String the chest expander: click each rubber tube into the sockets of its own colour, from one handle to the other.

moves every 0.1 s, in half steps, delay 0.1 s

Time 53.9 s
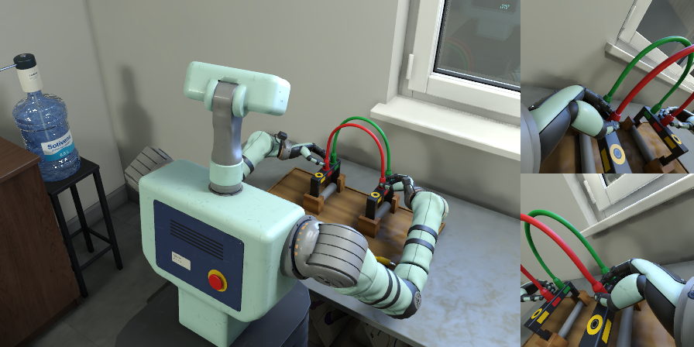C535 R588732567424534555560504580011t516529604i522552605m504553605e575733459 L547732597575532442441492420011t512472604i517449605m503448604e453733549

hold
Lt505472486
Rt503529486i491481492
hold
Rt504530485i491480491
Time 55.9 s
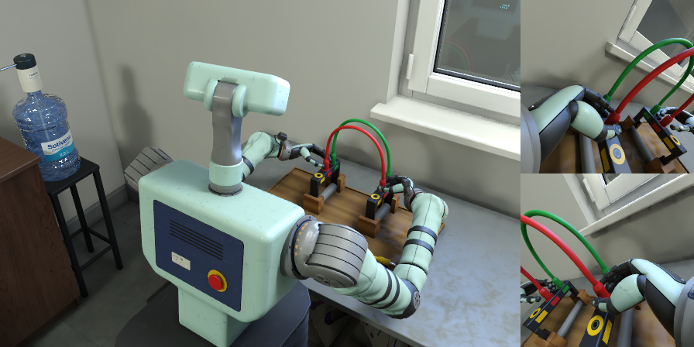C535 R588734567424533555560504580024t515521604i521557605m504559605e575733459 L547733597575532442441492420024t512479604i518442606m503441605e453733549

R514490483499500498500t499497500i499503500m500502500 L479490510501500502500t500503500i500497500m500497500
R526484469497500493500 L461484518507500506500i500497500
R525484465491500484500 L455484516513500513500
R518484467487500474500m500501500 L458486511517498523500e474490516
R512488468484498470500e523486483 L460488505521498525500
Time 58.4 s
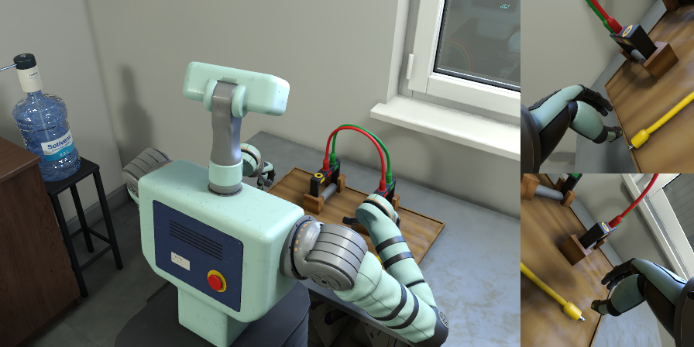C535 R584747525519598503553487584032t513517605i518561606m503562605e584731437 L501747586493598516448510415031t512482604i518439606m503438605e423734549

R487520487488500479500 L491522484516498518500
R492510492493498488500 L496512491508500510500
R497502497
R498498500500500500500 L499496498500500502500
hold
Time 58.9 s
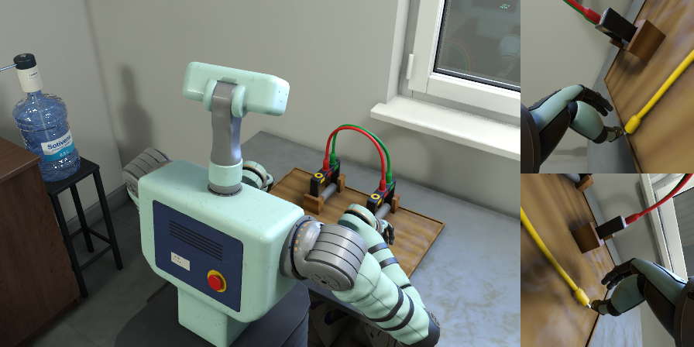C535 R582752522534594494550487585032t513517605i518561606m503562605e581733438 L498752583480594527447513416031t512482604i518439606m503438605e423736546

hold
R500516498 L500518500
R502536499 L500536500500500498500
R502542499 L498542500
R500540498t500503500i500497500m500497500e506496491 L498542500t500498500i500503500m500502500e489494504
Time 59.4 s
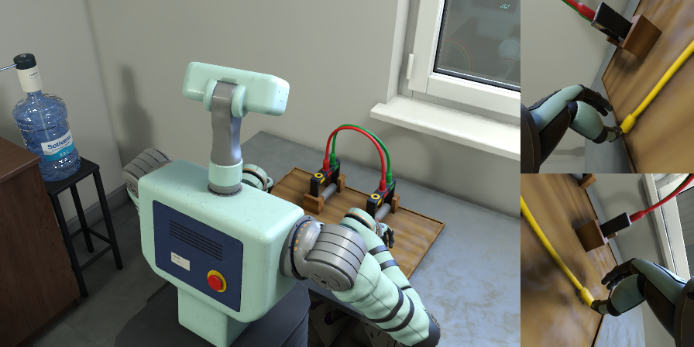C535 R582756522534594494551487585032t513517605i518561606m503562605e581733436 L498756583480594527447513416031t512482604i518439606m503438605e422736546

R499532498m500499500e505496495 L498532500m500501500e492494506
R499522498t500508498i499495499m500498499e501498496 L499522498t501493499i500505499m500502500
R499510498t500502500i500498500m500499500e500500498 L499510498t500501500i500501500m500500501
R499504498t501506499i500496499m500498500 Lt501496500i500503499m500501500
Rt502509498i500494498m500496499 Lt502492499i500506499m500503499
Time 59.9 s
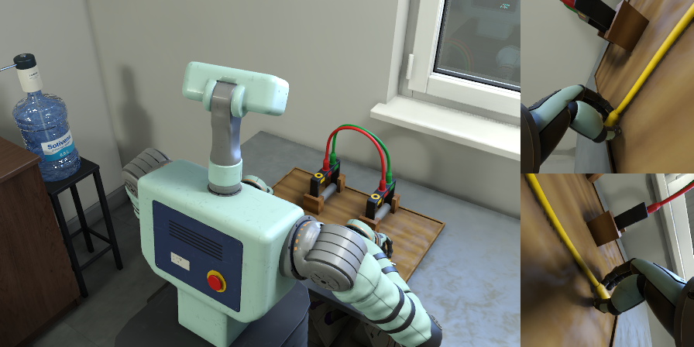C535 R582764522534594495551487585023t512523604i518557605m503560605e582733435 L498764583480594527447513416025t511479604i518443605m503440605e420735546

hold
Rt502509498i499494499m500496499 Lt502490498i500507499m500504499
Rt502508498 Lt502491498i500506499m500504500
Ri500494499m500498500 L500500500
Rt502508498i500493498m500498500 Lt502492498i499507498m500503500
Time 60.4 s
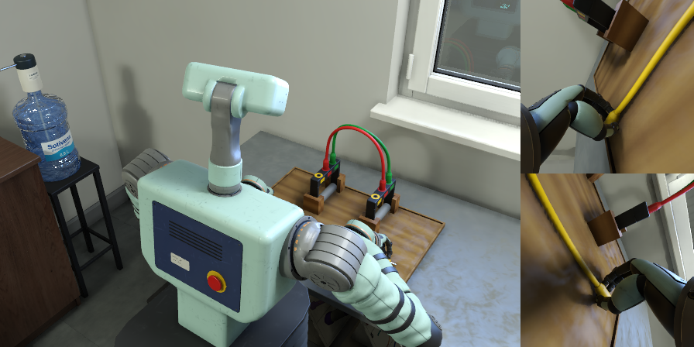C535 R582764522534594494551487585014t512527603i517554605m504555604e582733435 L498765583480594527447513416015t511473603i518447605m503444604e420735546

Rt502508498i500492498m500497500 Lt503492498i499508497m500503499
Lt503491498i499509497
Rm500497499
Rt502509498
hold
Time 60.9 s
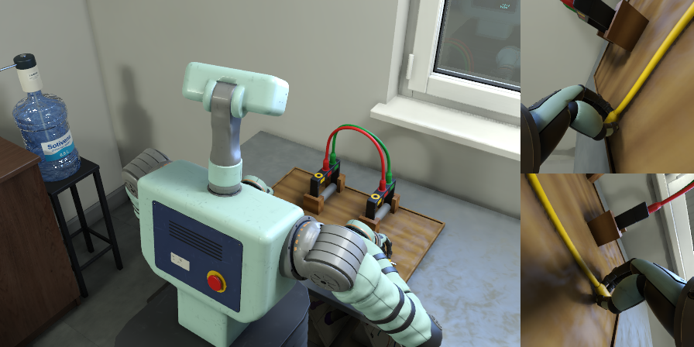C535 R582764522534594495551487585013t512528603i518553605m503554605e582733435 L498765583480594527447513416013t511473603i518448605m503446604e421735546

R500498498 L498498500
R500496498 L498496500
R500494500 L500494500
R500490500501500502500t502508498 L500490500t502493498i500507498m500502500
R499480498504500507500t502506499i500494499m500498500 L498478500497500495500t502494499i500506499m500501500
R501466496507500512500 L499466498493502488500
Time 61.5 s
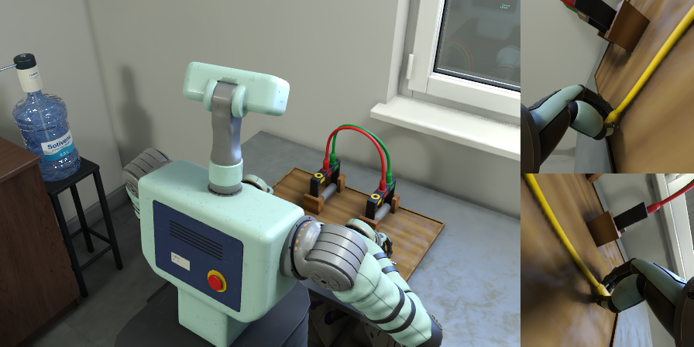C535 R582764522533594495551487585013t512528603i518553605m503554604e582733435 L498764583480594527447513416013t512473603i518448605m503446604e421735546

R502448500510500519500 L500450500488502483500
R501436502515500526500t501508498i499493498m500497499 L502436500483502477500t501493498i499507498m500502500e489486514
R503432507516500528500 L507432504480504473500
R504432509517500531500e523478497 L511432505478504470500t501491498i499508498
R503436513519500531500 L514436503478504470500t501492498
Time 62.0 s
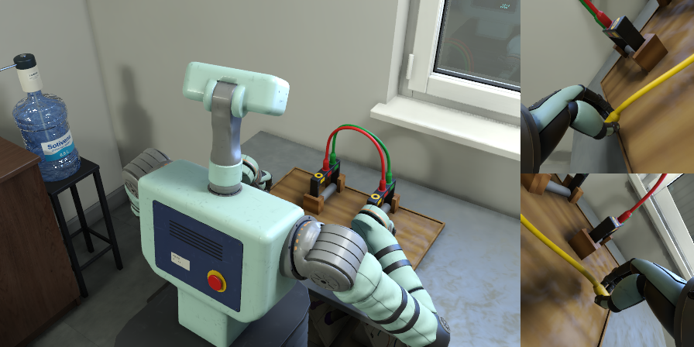C535 R582750523514599506553488584014t513527604i518553605m503553605e585730433 L500750584498599514447511416013t512473604i518448605m503447605e418732549

R503442515517500531500 L518442504478504472500
R504448519517500533500 L521446505478504472500
R503452523519500533500 L525450506478504470500
R502456525519498531500 L530456505478504470500
R502460525517498531500 L532462505478502470500
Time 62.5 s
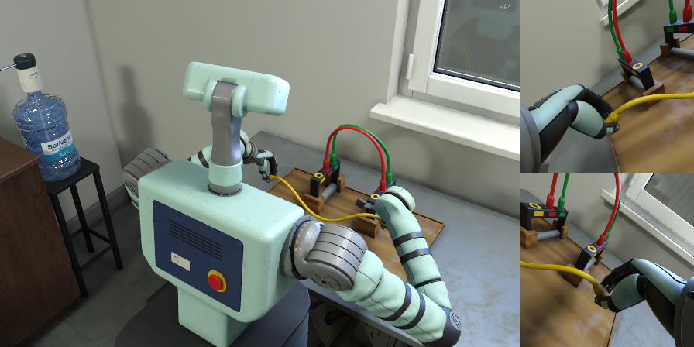C535 R582735529483596523557491582014t512527604i517553605m503553605e589726433 L506735584526596492447507416013t511473604i517448606m503447605e418729553

R501466529519500531500 L536466506478502470500
R501472531519500531500 L537470507478504470500
R501476533519500531500t500510497i500492497 L540476505478504470500
R502480535519500531500t500508498i500493498 L542480506478504470500t502490497i500509497m500502499
R502486537517500533500t501509498i500493498 L542486506478504470500t503489497m500503499
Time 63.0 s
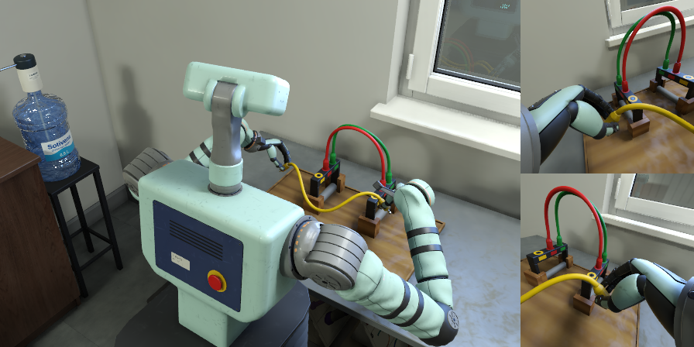C535 R582727538458583537558493581014t512527604i517553605m503553605e589727436 L516727586548583473445504416013t511473604i517448606m503447605e424730554

R502490537517500533500t502511497i500492498 L544490506478502470500t503488497
R499496539519500531500t502510497i500493498 L548496505478502470500t503487496i500510496m500504499e546522480
R499500541519500531500t502511496 L548500505478504470500
R499504541519502531500t502512496i499492497m500496499 L548506505478502470500
R499508539518502529500t503513496i499491497e463522535 L548510505480502473500
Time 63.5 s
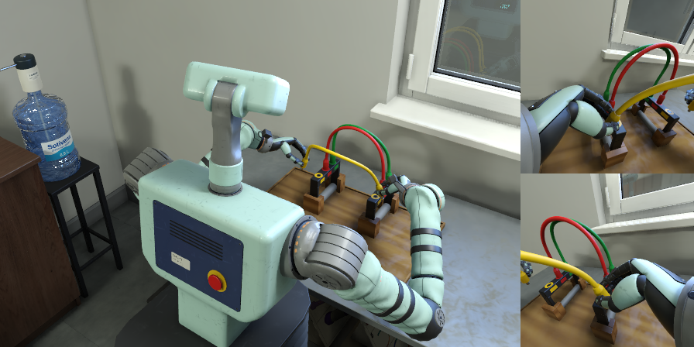C535 R582724550433555550559498581013t511527604i518552605m503553605e583731443 L532724587568556453442501418013t511473604i518449605m503447605e435734550

R499510533515500524500 L540508503483502476500
R498510526512500519500 L530508503488500481500
R499504514506502512500t502508498i499494498m500498499 L516506500492500490500t502489497i499509497m501503499
R498498501 Lt502492498i499507498m501502499
hold
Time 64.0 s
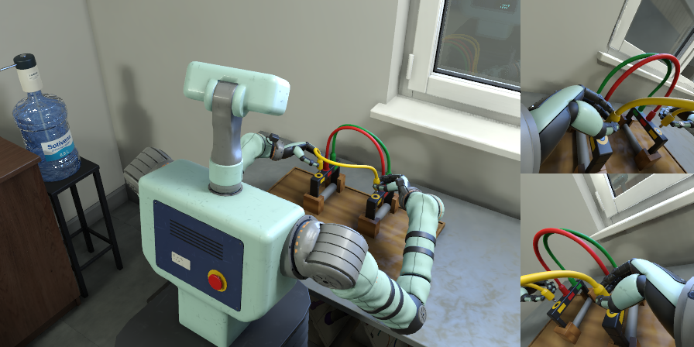C535 R582726559424534556559501581013t511527604i518552605m503553605e576735450 L542726588576534444441500419013t511473604i519449605m503447605e444737546

hold
L498496500
hold
hold
hold
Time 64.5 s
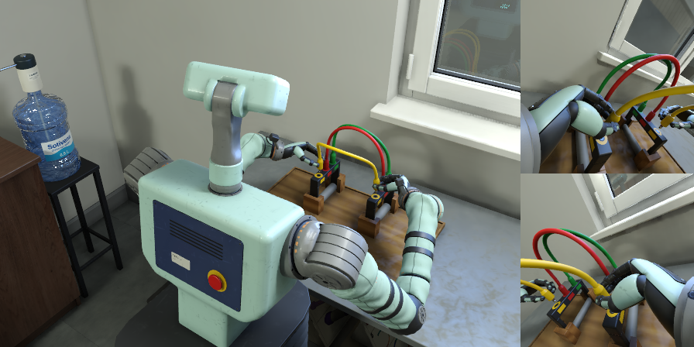C535 R582726559424534556560501580014t511526604i517552605m503553605e576735450 L542726588576534444441500419013t511473604i518449605m504447605e444737546

hold
hold
Lt503491497
hold
hold
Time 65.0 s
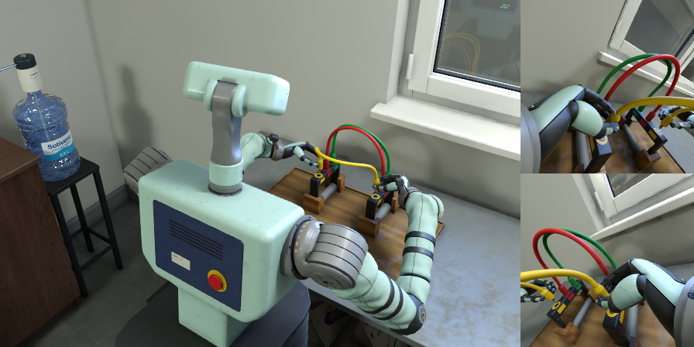C535 R582726559424534556560501580014t511526604i517552605m503553605e576735450 L542726588576534444441500419013t511473604i518449605m504447605e444737546

R500500498499498506500 L497500497494500501500
R500504498497498512500 L496502499487500503500
R500504498495500511500 L496502499487500505500
R500504498496502507500 L496504499491500504500
R500506498499500504500 L496506499496500501500
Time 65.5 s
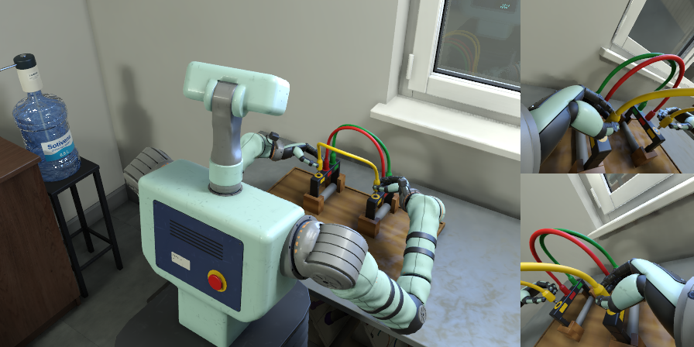C535 R582727559422530555559506581014t511526604i517552605m503553605e577735450 L541727588575531442441492419013t512473604i518449605m504447605e443736547

R499508498500500502500 L499506498
R499508498 L500508498
R499508498 L499508498
R498504500 L498504500
hold
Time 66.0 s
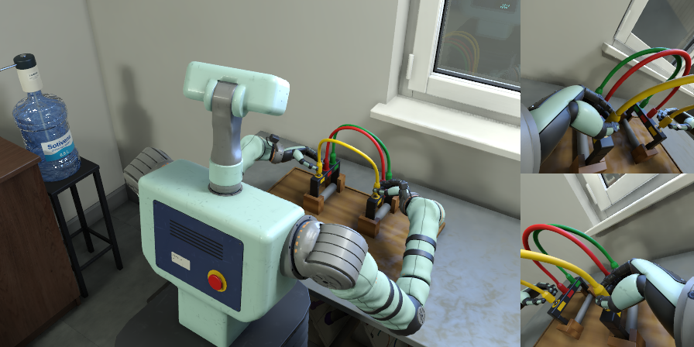C535 R582730559421529555559508580014t512526604i517552605m503553605e576735450 L541730588575531441441491420013t512473604i518449605m504447605e443737546

Rt502510498i500493498 L499500498
Rt502511497 Lt503489497i499509497m499503499
Rt502513496i500491497m500497499 Lt503488497i499510497
Lt503487496i499511496
Lm500504499
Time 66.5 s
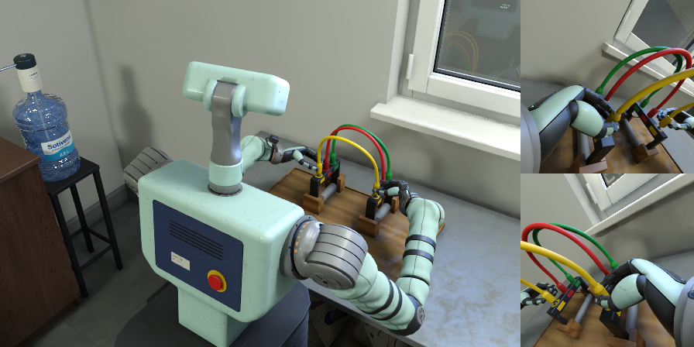C535 R582730559421529555559508580013t512527604i518552605m503553605e576735450 L541730588575531442441491420013t512473604i518449605m504447605e443737546

Lt502488496
hold
hold
hold
R499498498t501515495i499488496m501496499 Lt503484495i498512495m500505498
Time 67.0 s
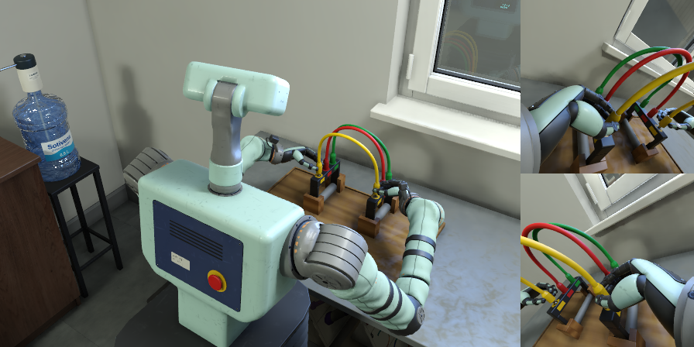C535 R582730559421529555559508580013t512527604i518552605m503553605e576735450 L541730588575531442441491420013t512473604i519449605m503447605e443737546

Rt503525489i499482492m501492497 Lt504475490i498518492m501508497
R499500498t504529486i499479490m501491496 L499500498t504471486i498521490m501510496
R499502498t504530485i498479490m500490496 L499504498t505471486
R498508500t503527488i498481492m500491497 L499510498t505471486i499522490
R498516500t504529486i501479490m500491496 L498514500
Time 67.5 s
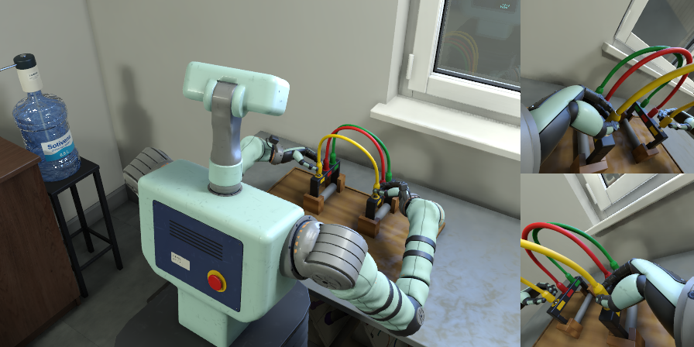C535 R582730559421529555559508580011t512528604i515551605m504552604e576735450 L541730588575531442441491420011t512472604i519449605m504447605e443737546

R498520500 L500520500
R498524500 L500522498
R500524500i498480491 L500524498
R500524502 L500526498i496521491m499511495
hold
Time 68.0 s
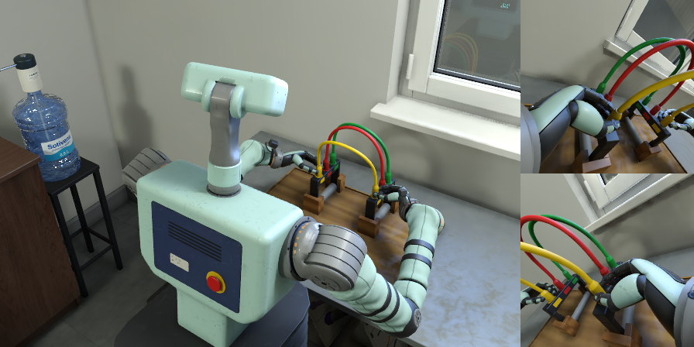C535 R582734558422528555559507580009t516529604i520550605m504551604e574736450 L541733588575530442441491420011t515472604i520449605m504447605e444737545

R495514503
R495504503t500524489i503485494m499493497 L502504499
R495494503t499519492i503488496m499495498 L502494499
R495488503t498514494i503491497m500496499 L502488499e504500501
R496484501t498509497i502494499m500499500 L500484498
